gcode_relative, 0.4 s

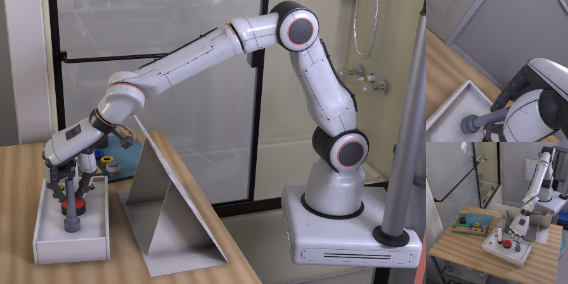R 729 170 147, 6 -17 -98, 96 29 1, 9, tips 21 45 177, 23 86 179, 9 64 89, -14 61 80, -31 59 72. Base. Camera 402 1439 886, -1 -91 -42, -100 -1 4

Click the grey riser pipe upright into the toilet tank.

G91 G1 X-0.4 Y-1.7 Z25.4 A0.4 B-0.1 C-0.5 S35.2
M100 (thumb) -0.1 -16.5 0.0
M100 (index) -1.1 17.9 -0.3
M100 (middle) -0.9 -1.1 13.7
M100 (ring) 0.8 -4.3 8.8
M100 (little) 0.4 -3.4 8.2
